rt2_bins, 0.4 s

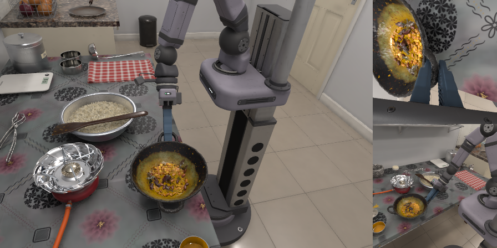R 341 232 76, 7 57 -82, -11 -81 -57, 11. Camera 470 797 616, -24 -74 -62, -96 26 7

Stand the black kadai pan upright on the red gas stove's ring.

0 137 127 164 131 127 126 255
